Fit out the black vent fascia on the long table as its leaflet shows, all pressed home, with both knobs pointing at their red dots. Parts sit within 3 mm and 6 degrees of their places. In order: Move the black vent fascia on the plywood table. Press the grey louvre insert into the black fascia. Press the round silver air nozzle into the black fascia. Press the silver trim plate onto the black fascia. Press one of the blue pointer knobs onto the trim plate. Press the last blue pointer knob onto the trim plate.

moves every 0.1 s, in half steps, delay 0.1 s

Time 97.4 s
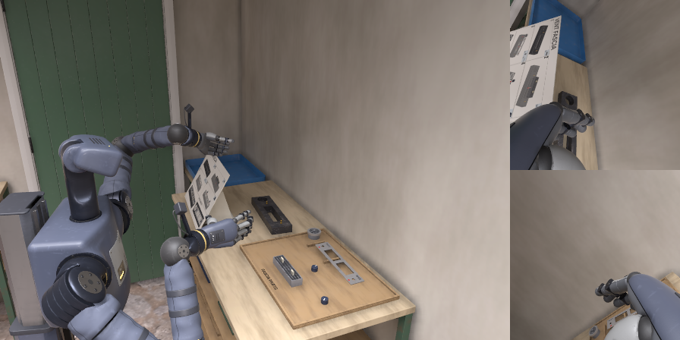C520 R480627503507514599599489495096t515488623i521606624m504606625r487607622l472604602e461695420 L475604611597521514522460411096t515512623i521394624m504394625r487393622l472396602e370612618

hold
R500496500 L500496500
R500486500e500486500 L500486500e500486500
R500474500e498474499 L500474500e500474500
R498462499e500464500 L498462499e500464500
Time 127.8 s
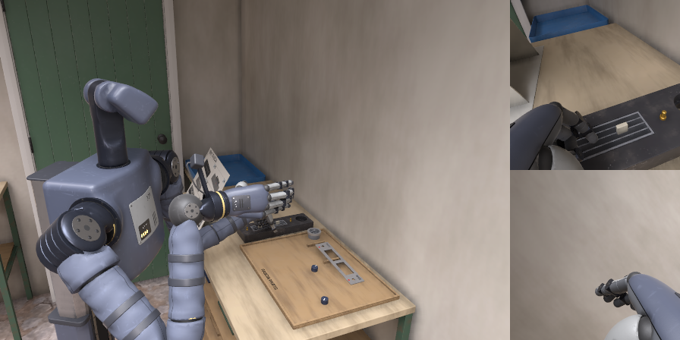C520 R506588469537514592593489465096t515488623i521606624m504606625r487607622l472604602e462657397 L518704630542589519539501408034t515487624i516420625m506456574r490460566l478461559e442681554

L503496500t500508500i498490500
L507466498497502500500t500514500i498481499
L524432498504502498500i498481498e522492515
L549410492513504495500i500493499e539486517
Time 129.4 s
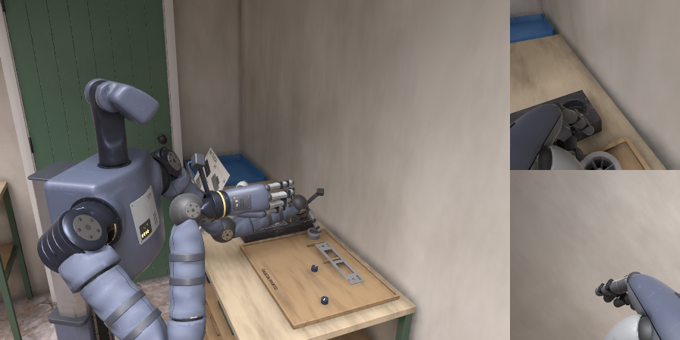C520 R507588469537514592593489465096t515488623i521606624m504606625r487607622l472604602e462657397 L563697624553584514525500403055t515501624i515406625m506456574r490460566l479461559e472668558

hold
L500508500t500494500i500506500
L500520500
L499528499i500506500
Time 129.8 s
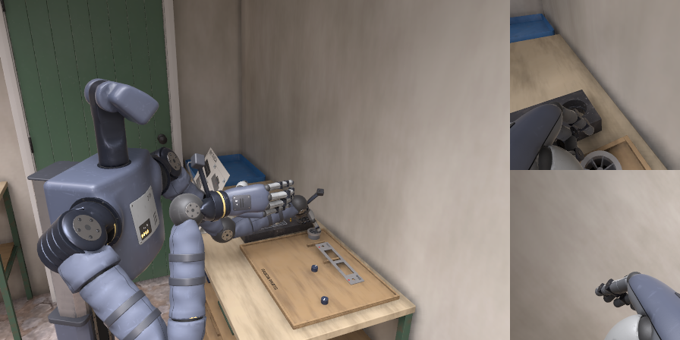C520 R507588469537514592593489465096t515488623i521606624m504606625r487607622l472604602e462657397 L563698624553584514525500403054t515500624i515407625m506456574r490460566l479461559e471668558

L499532499t500495500i500506500
L499528499t500495500i500506500
L499522499t500495500i500506500
L500514500t500495500i500506500
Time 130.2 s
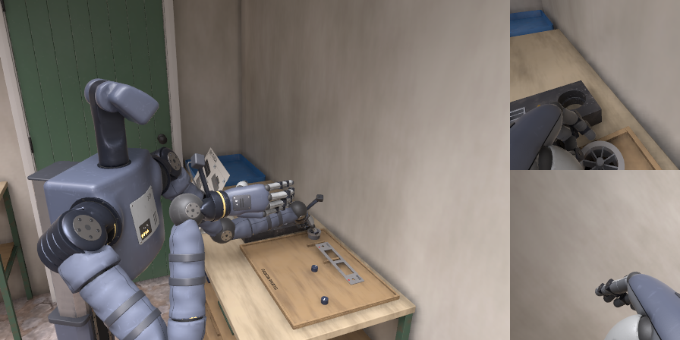C520 R507588469537514592593489465096t515488623i521606624m504606625r487607622l472604602e462657397 L563704624553584514525500403042t515493624i515415625m506456574r490460566l479461559e471668557

Lt500496500i500506500
Lt500496500i500505500
Li501504500
Lt501486499i502513499m500500498r500499498l500500498
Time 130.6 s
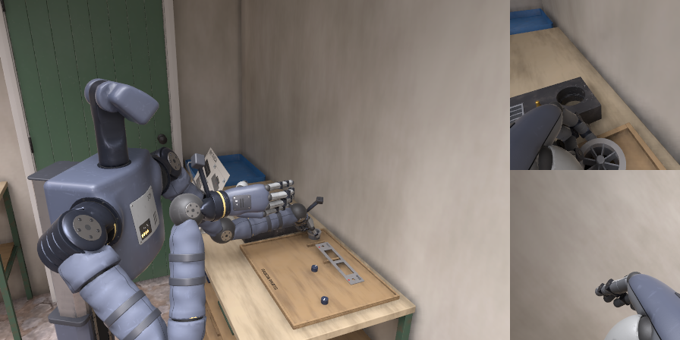C520 R507588469537514592593489465096t515488623i521606624m504606625r487607622l472604602e462657397 L563706624553584514525500403036t515489624i514420625m506456574r490460566l479461559e471668557

Lt502476497i503523496m500500497r500500497l501500497
Lt502473496i502525495
Lt502472495i502527494m500500497r500500497l501499497
Lm500500497r500500497
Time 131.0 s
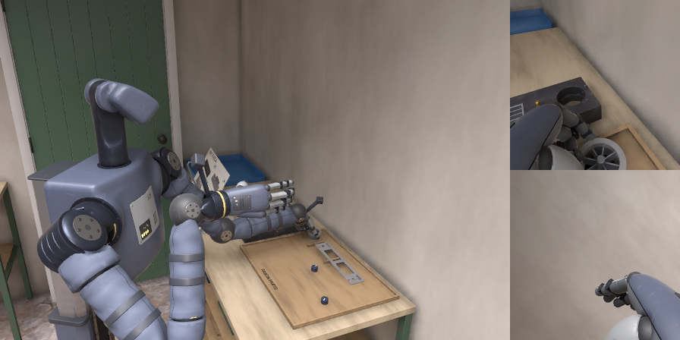C520 R507588469537514592593489465096t515488623i521606624m504606625r487607622l472604602e462657397 L563706624553584514525500403034t515488625i515422625m506456571r490460563l479461556e471668558

Lm500500497l500500498
Lm500500497r500500497l500500498
L499482501
L499452501500502500500i504527494m500500497r500499497l500499498
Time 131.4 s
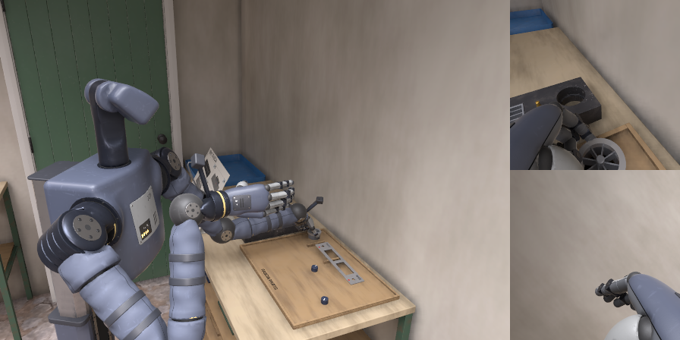C520 R507588469537514592593489465096t515488623i521606624m504606625r487607622l472604602e462657397 L563706624553584514525500403033t515488625i514422625m506456568r490460560l479460554e471668558

L493426516508502500500
L484414540520504502500m500500497l500499498
L475430570526506505500r500499499
L467468598526506505500e470494560
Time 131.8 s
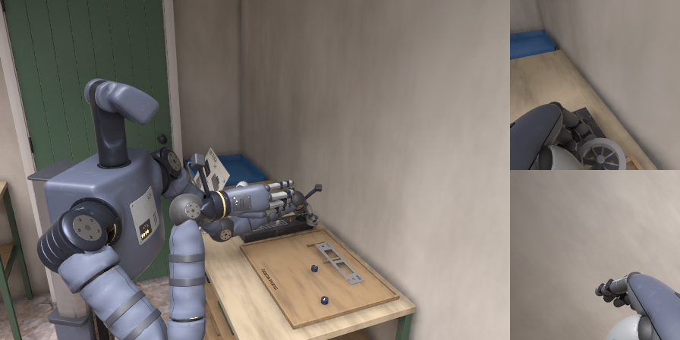C520 R507588469537514592593489465096t515488623i521606624m504606625r487607622l472604602e462657397 L561689630552583521522510403033t515487625i515422625m506456564r490459557l478459552e470668560

L466502603517508502500m500499499l500499499e466492565
L470526590506510503500r499499499
L478534561500510503500
L487534531500506500500
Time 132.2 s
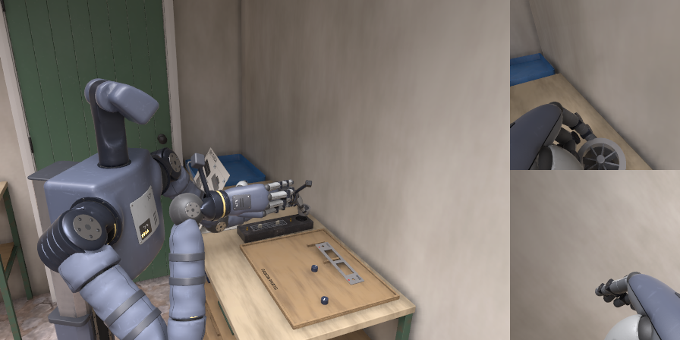C520 R507588469537514592593489465096t515488623i521606624m504606625r487607622l472604602e462657397 L554691651551582525516520403034t515487625i515422625m506455563r490458556l478458551e464666572

L495524511
L499510501500502500500
L500502500
hold
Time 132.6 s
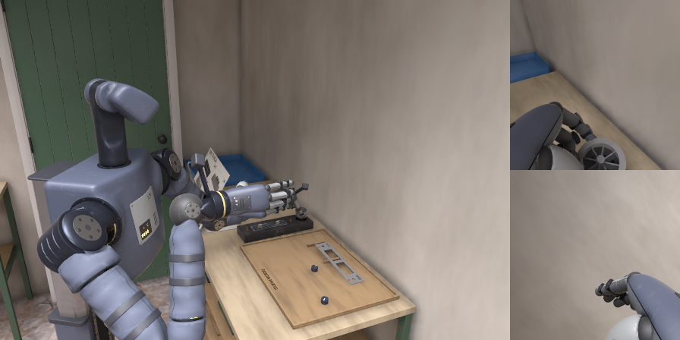C520 R507588469537514592593489465096t515488623i521606624m504606625r487607622l472604602e462657397 L553695653552582524513520403034t515487625i515422625m506455563r490458556l478458551e462666575

hold
L499502499
L499506499500498497500
L499510499498498496500
L499512499
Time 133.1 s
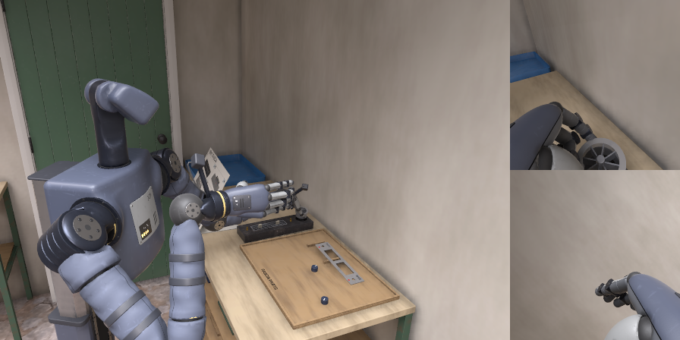C520 R507588469537514592593489465096t515488623i521606624m504606625r487607622l472604602e462657397 L552696653552582524514520403034t515487625i515422625m506455563r490458556l478458551e462666574

L497512500
L499508499501500499500
L500504500
L500502497
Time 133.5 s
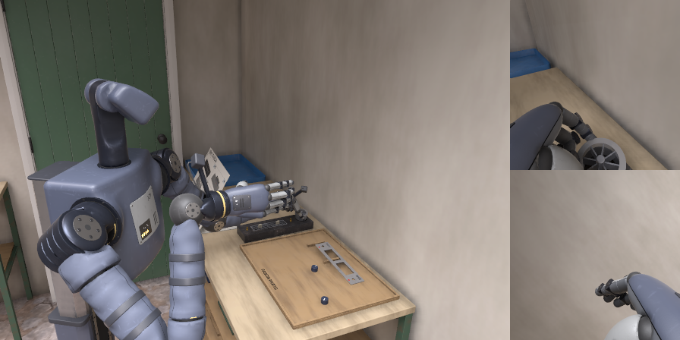C520 R507588469537514592593489465096t515488623i521606624m504606625r487607622l472604602e462657397 L552699653553581524514519403034t515487625i515422625m506455563r490458556l478458551e462666574

L500500494
L500500492
L500500494
L501504499494500500500
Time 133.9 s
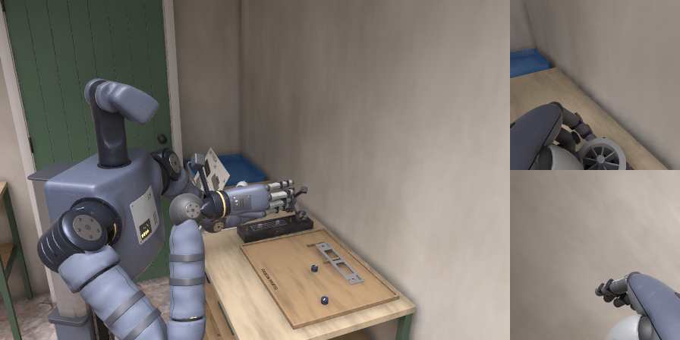C520 R507588469537514592593489465096t515488623i521606624m504606625r487607622l472604602e462657397 L552699652554581524514520403034t515487625i515422625m506455563r490458556l478458551e461667573

L500508503487500499500
L499508507482500499500
L499508510479500499500
L500506508482500499500
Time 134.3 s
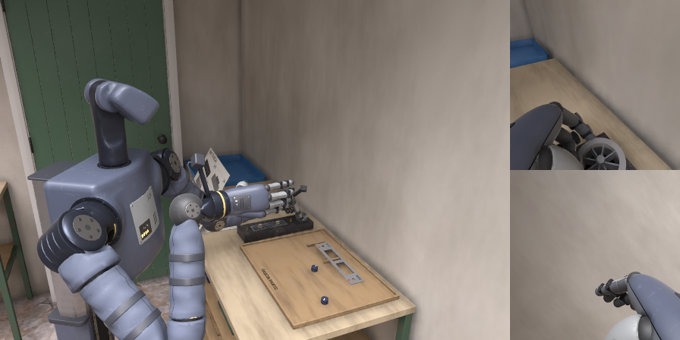C520 R507588469537514592593489465096t515488623i521606624m504606625r487607622l472604602e462657397 L552700653554582517514511402034t515487625i515422625m506455563r490458556l478458551e463666574

L499508504487500499500
L499510504492500500500
L499508504
L499506501
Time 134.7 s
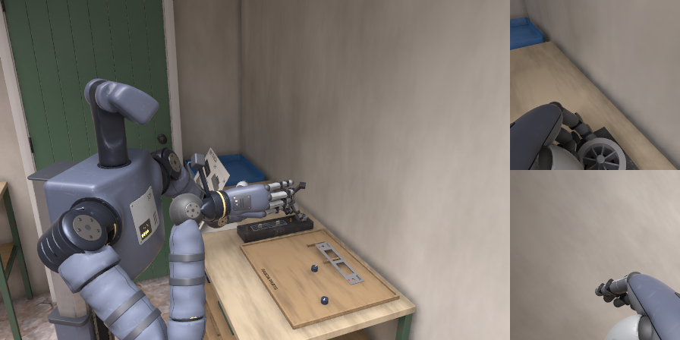C520 R507588469537514592593489465096t515488623i521606624m504606625r487607622l472604602e462657397 L552703654555583508514500401034t515487625i515422625m506455563r490458556l478458551e464663576

hold
hold
L500504500t500478496i502522496r500499500
Lt500492499i501508499
Lt500501500i500499500r500501500
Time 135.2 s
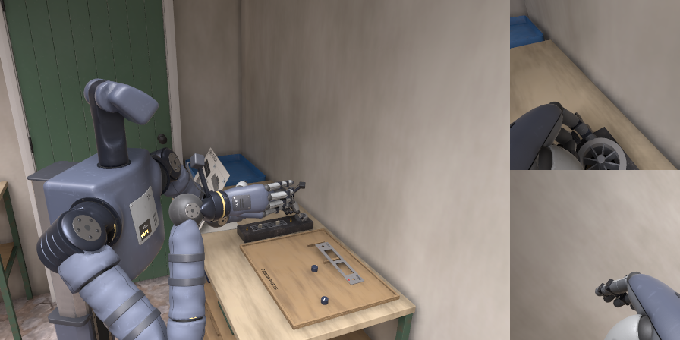C520 R506588469537514592593489465096t515488623i521606624m504606625r487607622l472604602e462657397 L552703654555583508514500401034t516488625i515422625m506455563r490458556l478458551e464663577

L500500500t500502500i500498500r500501500
L500488500t500503500i500497500
L501476496t500503500i500496500
L505478474500500506500t500506500i500492500m500501504r500501502l500501501
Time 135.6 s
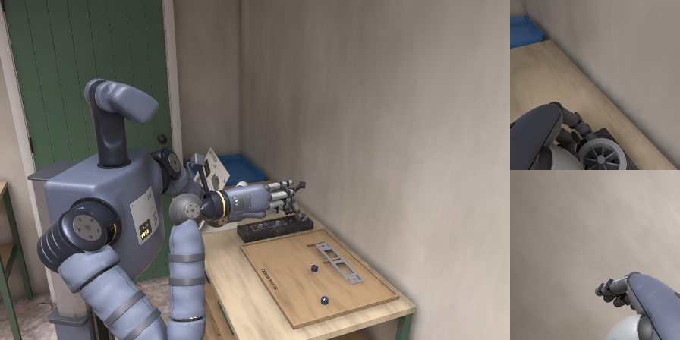C520 R507588469537514592593489465096t515488623i521606624m504606625r487607622l472604602e462657397 L552702654554584508514500401038t516491624i515419625m506455563r490458556l478458550e464663577

L509488450497500511500t500504500m500500506r500501506l501502505
L511494447499500513500m500500506r500501505l500502504
L509498456499500510500m500500506l501502506
L505504477m500501505r500500502
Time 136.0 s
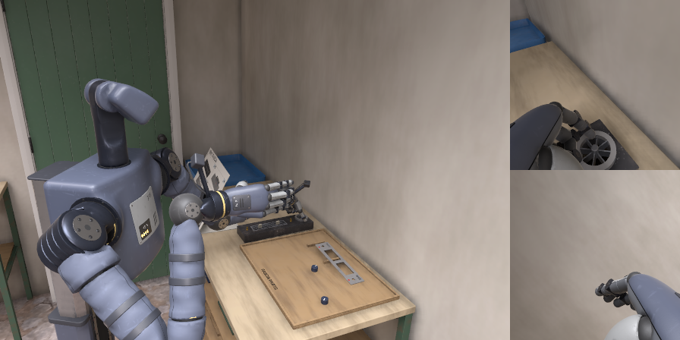C520 R507588469537514592593489465096t515488623i521606624m504606625r487607622l472604602e462657397 L554699646549587507514500401046t516495624i515412625m506456568r490460561l478460554e466664573

L500508494500500503500m500501504r500500502l501500504
L500510500t499499500r500500502l500500502
L500516500m500500501r500500502l500500502
L500522500r500500502
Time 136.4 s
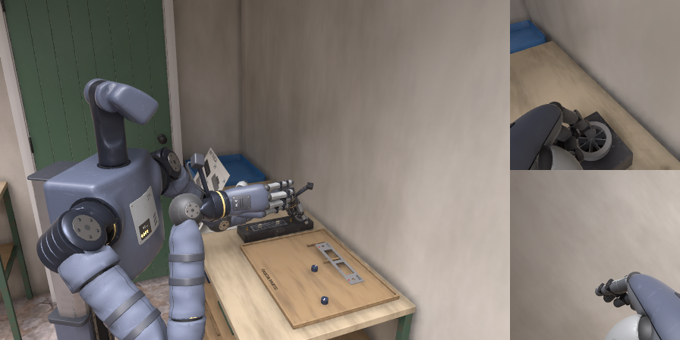C520 R506588469537514592593489465096t515488623i521606624m504606625r487607622l472604602e462657397 L554699643547588508515501401046t515495624i515412625m506457574r490460563l479461559e467665572

L500526500r500500502
L500530500
L500532500
L500532500493502502500
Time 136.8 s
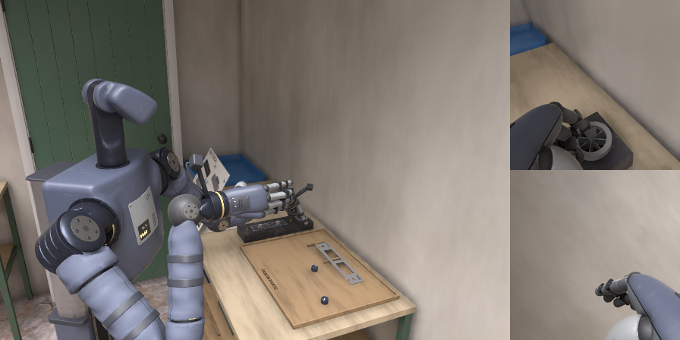C520 R506588468537514592593488465096t515488623i521606624m504606625r487607622l472604602e462657397 L554700643547588510515503401046t515495624i516412625m506457574r490460565l478461560e466665571

L501528499
L501516501i497501501
L501498501
L501478501e502494510
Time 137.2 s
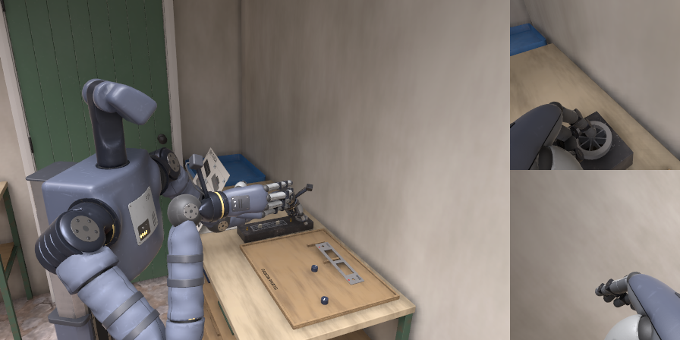C520 R506588468537514592593488465096t515488623i521606624m504606625r487607622l472604602e462657397 L554699643547588509514503401046t515495624i516411625m506457574r490460566l478461560e466665571

L501460501i498501500e502492513
L497464500i500500499
Li501500499
L500498500
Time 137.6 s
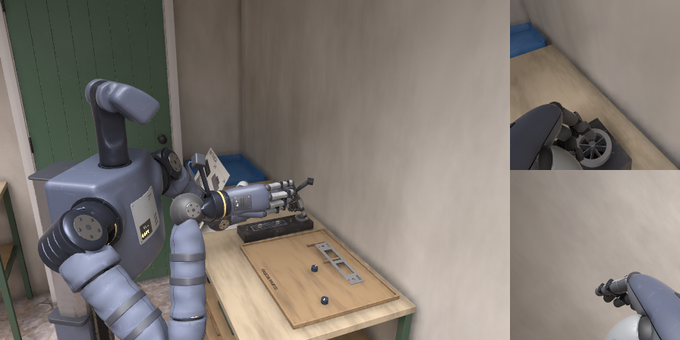C520 R507588469537514592593489465096t515488623i521606624m504606625r487607622l472604602e462657397 L554694643547588507514500401045t515495624i513412626m506457574r490460566l478461560e466664573

hold
L501504501
L500516500
L499528499
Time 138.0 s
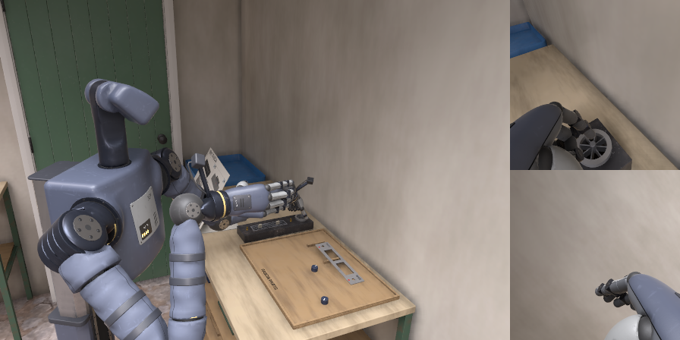C520 R507588469537514592593489465096t515488623i521606624m504606625r487607622l472604602e462657397 L554694643547588506514500401045t515495624i514412625m506457574r490460566l478461560e466664573

L499528499
L500524500
L500518500
L499520499
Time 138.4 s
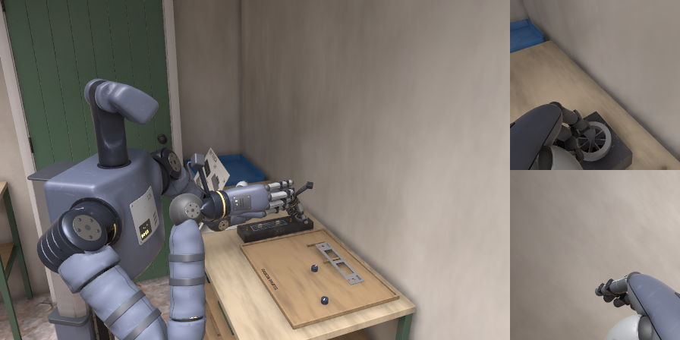C520 R507588469537514592593489465096t515488623i521606624m504606625r487607622l472604602e462657397 L554699643547588507514500401045t515495624i515412625m506457574r490460566l478461560e466665572

L499526499
L500534500i500499501
L500538500
L501540499
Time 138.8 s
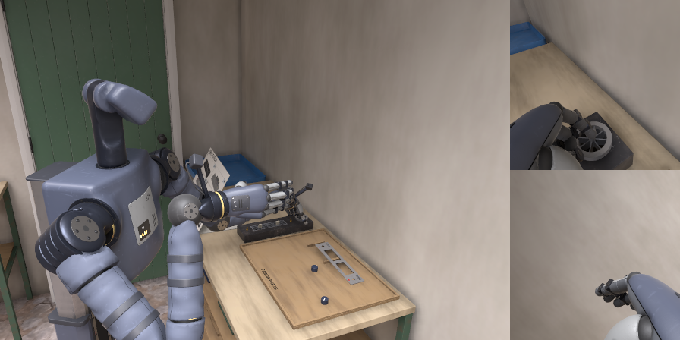C520 R506588468537514592593488465096t515488623i521606624m504606625r487607622l472604602e462657397 L554700643548587509514502401045t515495624i516412625m506457574r490460566l478461560e466665572

Li498497500
L503536500
L503520500i497497500
L503500500i497496500
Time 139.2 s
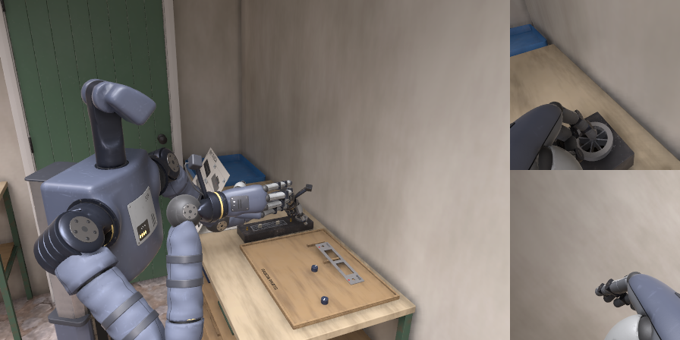C520 R506588468537513592593488465096t515488623i521606624m504606625r487607622l472604602e462657397 L554700643548587510514504401045t515495624i517413626m506457574r490460566l478461560e466665572

L503476503
L500458503i497498499
L499464499i500501500
L498484496i501502500
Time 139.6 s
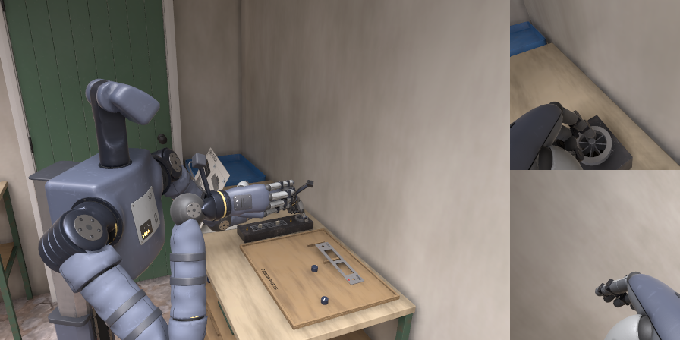C520 R507588470537514592593489465096t515488623i521606624m504606625r487607622l472604602e462657397 L554695643547588507514500401046t515495624i514410626m506457574r490460566l478461560e466665572

hold
Li501501500
hold
hold
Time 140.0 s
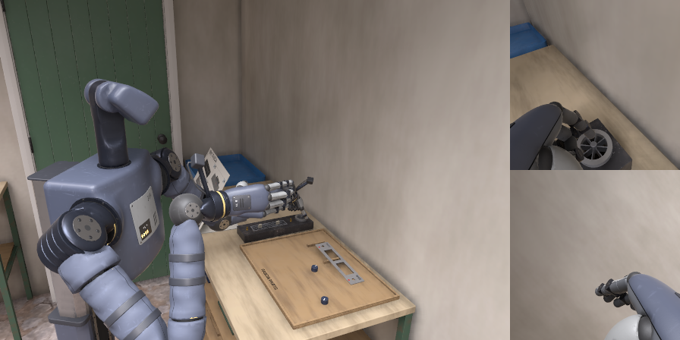C520 R507588469537514592593489465096t515488623i521606624m504606625r487607622l472604602e462657397 L554693643547588506514500401046t514495624i514412626m506457574r490460566l478461560e467664573

Lt500501500i500499500
Lt500504500i500495500
Lt500510500i500489500
Lt501515499i501485498
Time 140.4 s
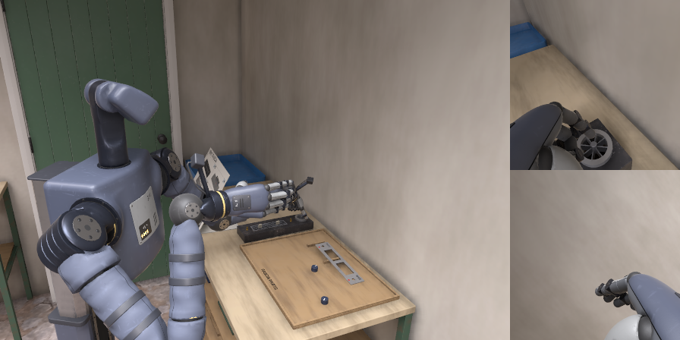C520 R507588469537514592593489465096t515488623i521606624m504606625r487607622l472604602e462657397 L554693642547588506514500401047t514496624i515410626m506457574r490460566l478461560e467664573

Lt501514498i501488498
hold
hold
Lt500501500
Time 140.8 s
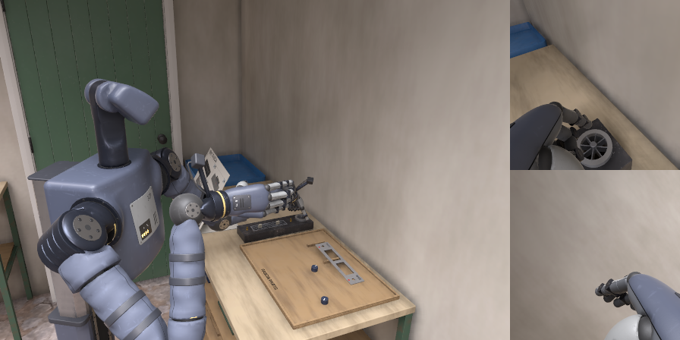C520 R507588469537514592593489465096t515488623i521606624m504606625r487607622l472604602e462657397 L554693643547588506514500401071t515511623i515394624m506457574r490460566l478461560e467664573

hold
hold
hold
L508484474513510504500t500487502i500508502
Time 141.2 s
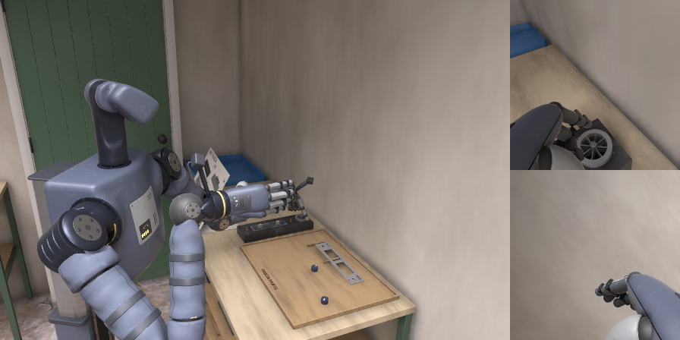C520 R507588469537514592593489465096t515488623i521606624m504606625r487607622l472604602e462657397 L554693643547588506514500401072t515512623i516394624m506457574r490460566l478461560e467664573

L517470447527520506500t500484501i500512502
L525468419538530503500t500485499i500514501
L533472399548538499500t500491494i500512495e451536476
L535486387549540494500t500494493i500511489e450534477
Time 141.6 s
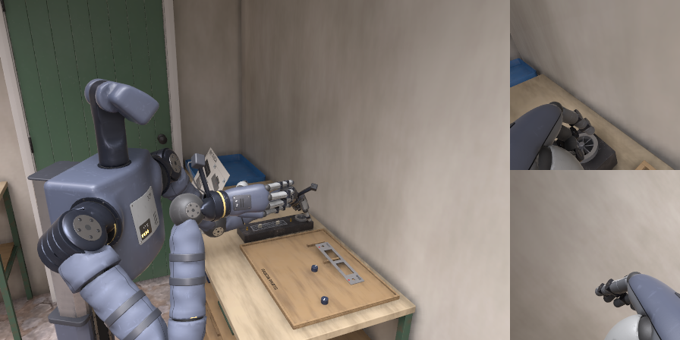C520 R507588469537514592593489465096t515488623i521606624m504606625r487607622l472604602e462657397 L559688630546587518496523403049t515496624i516408626m506457574r490460566l478461560e463669569

L537498386545542493500t499497494i499505492e456528480
L538504387534544499500t499497494i499503493
L540502389521546509500t500496497i500501500
L540498391513546527500t501491498i501507500m500500498r500500498l501499498
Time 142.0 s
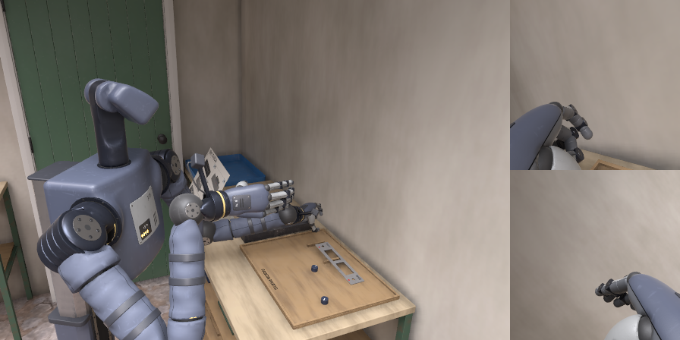C520 R507588469537514592593489465096t515488623i521606624m504606625r487607622l472604602e462657397 L568686605554579527467550420039t515491616i515417615m506457574r490460566l478461560e454674564

L543498394505548544500t500499498i500500499m500500501r500500501l501500500e542472526
L545510397499548559500m500500501r500500501e570456525
L544528404496548568500
L535546426496544562500t500502499
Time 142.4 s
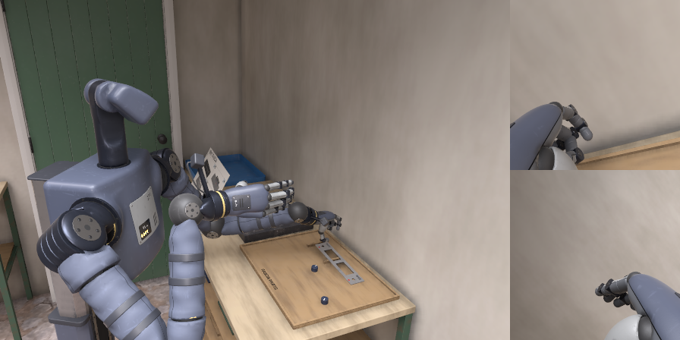C520 R506588469537514592593489465096t515488623i521606624m504606625r487607622l472604602e462657397 L576689581530594514426532441035t515488613i515418614m506457574r490460566l479461560e462669568

L524558451497538550500
L513550471497526533500
L507532484498514520500
L504516493497508509500
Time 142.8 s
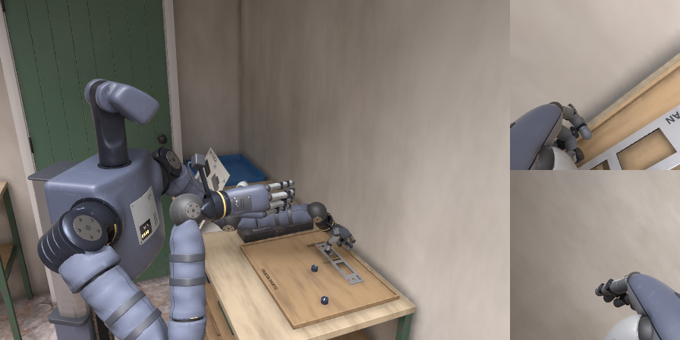C520 R507588469537514592593489465096t515488623i521606624m504606625r487607622l472604602e462657397 L580700571500600508408503461037t515489613i515417614m506457575r490460566l479461560e477661565

hold
L500500500500500500500
hold
L500502500
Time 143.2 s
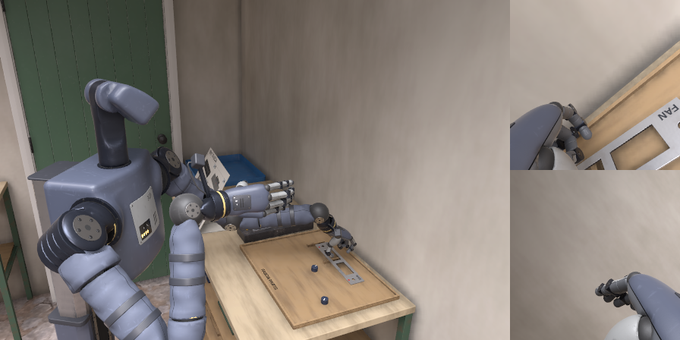C520 R507588469537514592593489465096t515488623i521606624m504606625r487607622l472604602e462657397 L581701570498600508407501463037t515489613i515417614m506457575r490460566l479461560e479659564

L500512500
L499524501
L499530501
L500528500
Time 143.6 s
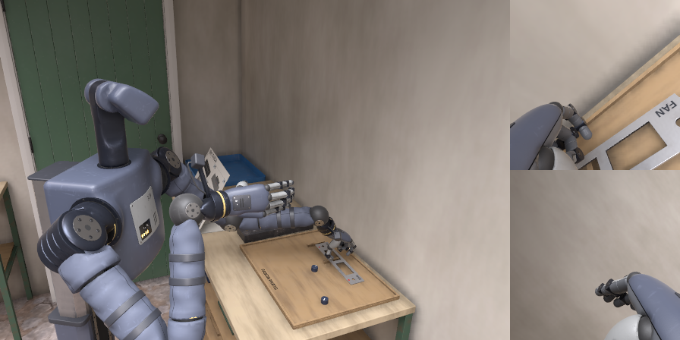C520 R507588469537514592593489465096t515488623i521606624m504606625r487607622l472604602e462657397 L580705571498600508407501463037t515489613i515417614m506457575r490460566l479461560e478660564

L500522500
L500518500
L500512500
L499508501
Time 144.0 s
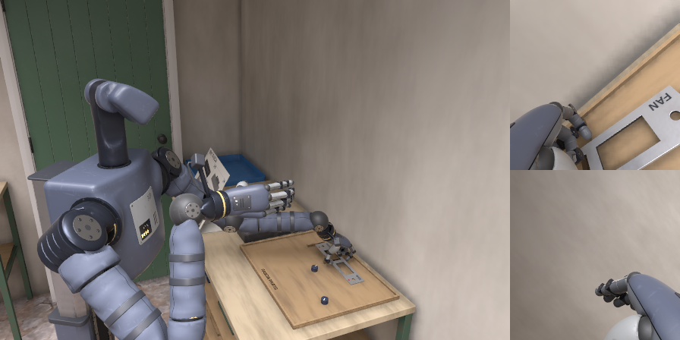C520 R507588469537514592593489465096t515488623i521606624m504606625r487607622l472604602e462657397 L581710570498600508407501463037t515489613i515417614m506457575r490460566l479461560e478660563

hold
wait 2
L500500500t500497500i500503500
L500502500497500500500t500490499i501510499m500500497r500500498l500500498
Lt501483497i502516496r500500497l500500497
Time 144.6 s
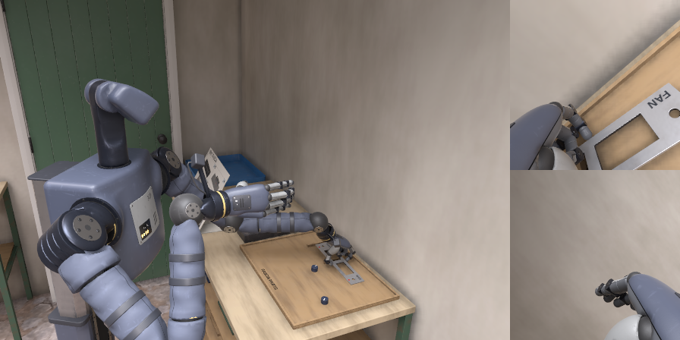C520 R507588469537514592593489465096t515488623i521606624m504606625r487607622l472604602e462657397 L580710571498600508407501463036t515488613i515418614m506457575r490460566l479461560e478661563

L500500500500500500500t502482496i503518495m500500497
Li502516496m500500497r500500497l501500497
Lt501487497i502511497m500500497r500500497
Li502512497m500500497l501499498
Lt501486497i502513497m500500497r500500497l500500498
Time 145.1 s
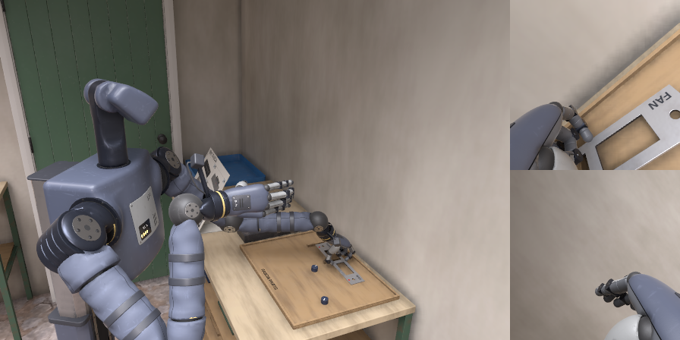C520 R506588469537514592593489465096t515488623i521606624m504606625r487607622l472604602e462657397 L581710571498600507407501463031t515486612i516422613m506457569r490460561l479461556e478660563

Li501512497m500500497l500500498
Lt500487497i501511497m500500497r500499497l500500498
Lt500486497i501512497m500500497l500499498
L500500500t501485497i502513496r500499498
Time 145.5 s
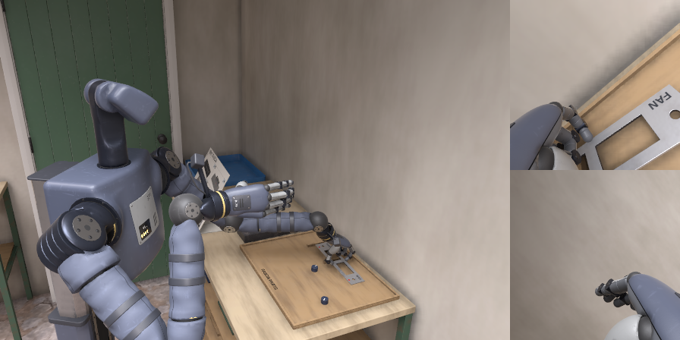C520 R506588469537514592593489465096t515488623i521606624m504606625r487607622l472604602e462657397 L581710571498600507407501463032t515486612i515422613m506456566r490460559l479461553e478661563

L500496500m500499498r500499498l500499499
L500488500l500499499
L499478501
L493458507500494500500m500499499r499499499l500499499
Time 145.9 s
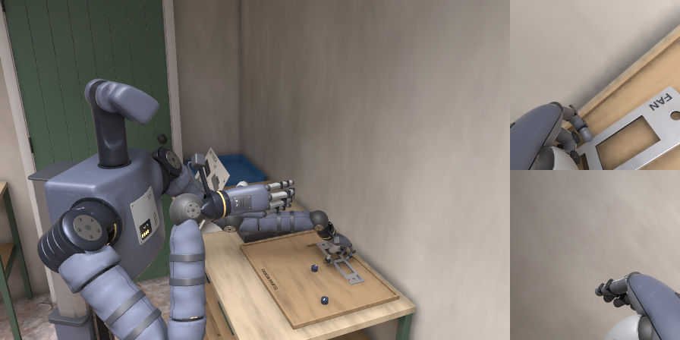C520 R507588469537514592593489465096t515488623i521606624m504606625r487607622l472604602e462657397 L581708571498600507407501463032t516485612i516422613m506456563r490458557l478459552e478660563

L483436517500484497500
L466418536500466494500
L448416555498450493500
L431436573498442493500
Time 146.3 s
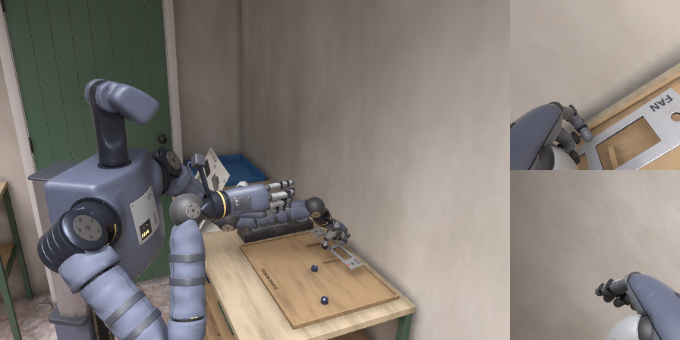C520 R507588469537514592593489465096t515488623i521606624m504606625r487607622l472604602e462657397 L575693576500600506416503446032t516485612i516421613m506455563r490458556l478458551e476661566

L420462584498440493500
L416484591498440493500
L413496594498442493500
L413500594497444494500e454512525
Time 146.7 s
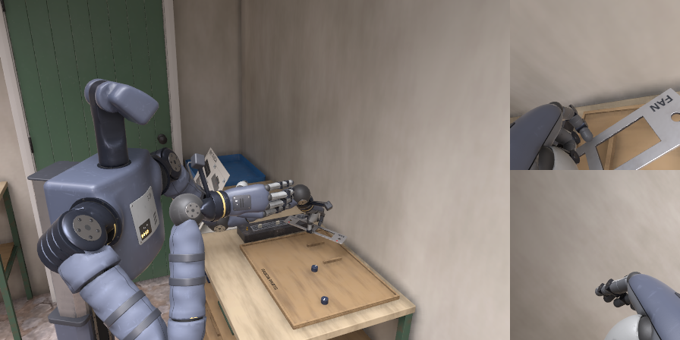C520 R507588469537514592593489465096t515488623i521606624m504606625r487607622l472604602e462657397 L558686595504600506448507415032t516485612i516421613m506455563r490458556l478458551e467665572

L413500594497444494500e458508524
L413500594497442494500e462506519
L412502593497442494500
L413504594494444494500
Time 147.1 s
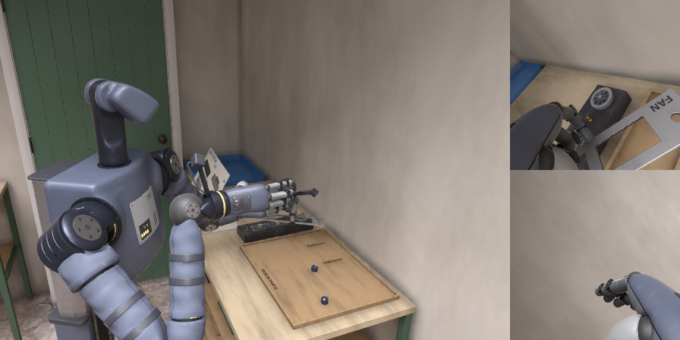C520 R507588469537514592593489465096t515488623i521606624m504606625r487607622l472604602e462657397 L538686615507600505489506401032t516485612i516421613m506455563r490458556l478458551e457667576

L416510591494444494500
L424526580496450496500
L439542564496458496500
L460542542497470497500
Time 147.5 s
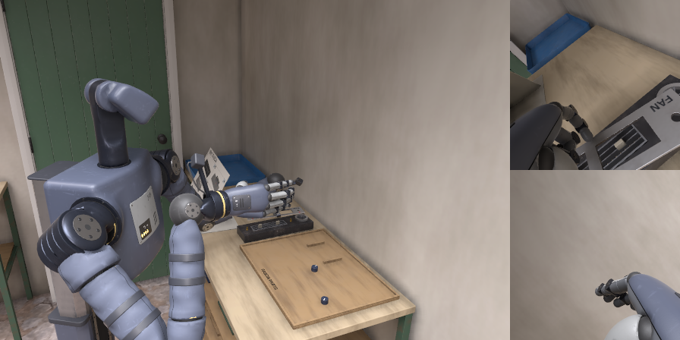C520 R507588469537514592593489465096t515488623i521606624m504606625r487607622l472604602e462657397 L521690633511599504528501404032t516485612i516421613m506455563r490458556l478458551e452668578

L478530523500484500500
L490516510500492500500
hold
hold
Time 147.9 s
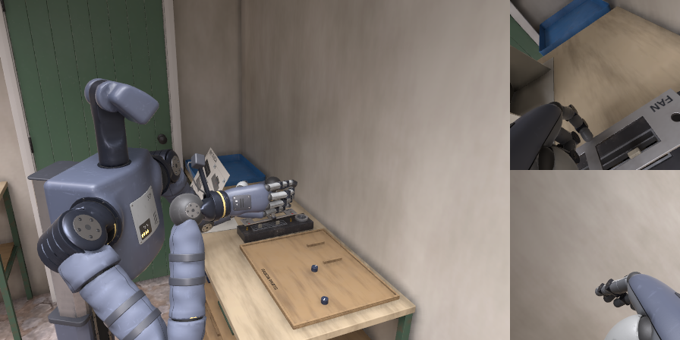C520 R507588469537514592593489465096t515488623i521606624m504606625r487607622l472604602e462657397 L517696638511599504539499408032t516485612i516421613m506455563r490458556l478458551e451669578

hold
hold
L500508500500500503500
L500518500499502504500
L501522499499502504500
